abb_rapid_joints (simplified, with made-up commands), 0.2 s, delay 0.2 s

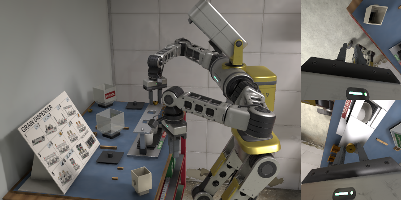R joints 106 64 -103 123 -84 88 125, 363 -247 936, 1 -1 -100, 92 40 1, 35. L joints 120 84 -109 118 -82 98 -129, 343 369 976, 0 0 -100, 28 -96 0, 24. Torso joints 366. Base. Camera 484 1582 1628, -5 -94 -35, -100 6 -3
T_ROB_R: MoveAbsJ [105.8,63.6,-102.9,123.4,-84.4,87.5,125.2], v10, fine, tool0;
T_ROB_R: g_MoveTo 35.1;
T_ROB_L: MoveAbsJ [119.8,83.5,-108.5,118.4,-81.7,98.2,-128.6], v10, fine, tool0;
T_ROB_L: g_MoveTo 24.4;
Set_torso [366.4];
Set_base [0.0,0.0,0.0];

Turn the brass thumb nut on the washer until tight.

T_ROB_R: MoveAbsJ [105.1,63.6,-102.1,123.6,-84.8,88.0,76.9], v20, fine, tool0;
